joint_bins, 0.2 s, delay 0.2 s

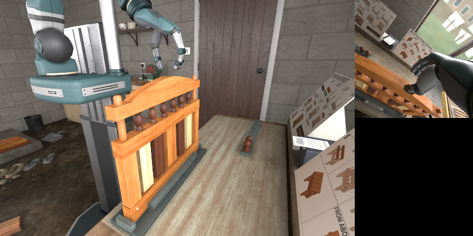R joints -93 3 127 12 6, 17 469 1175, -7 3 -100, 3 100 3, 40, tips 15 19 125, 22 74 125, 4 74 125. Torso joints 756. Base. Camera 429 737 1199, -81 -48 -34, -50 86 -2

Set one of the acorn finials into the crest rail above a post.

127 128 128 128 129 107 128 128 128 128 128 128 128 128 128 128 123 128 128
